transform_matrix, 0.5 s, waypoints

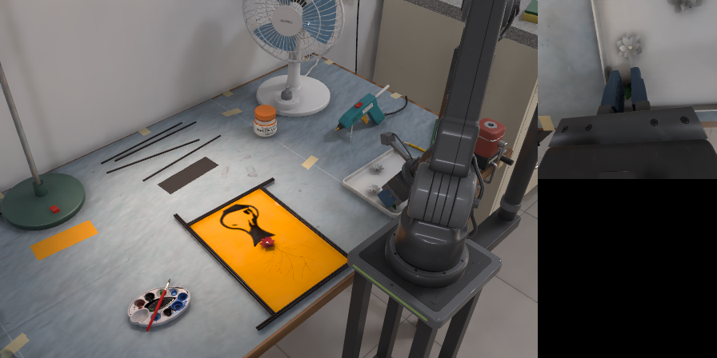R 215 -202 25, 50 3 -87, 7 -100 0, 13. Camera -298 627 861, 57 -51 -64, -67 -74 0
matrix: 0.864 0.067 0.499 0.215 0.059 -0.998 0.031 -0.202 0.500 0.003 -0.866 0.025; gripper: 0.013

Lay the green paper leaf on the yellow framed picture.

matrix: 0.864 0.067 0.499 0.215 0.059 -0.998 0.031 -0.202 0.500 0.003 -0.866 0.058; gripper: 0.012
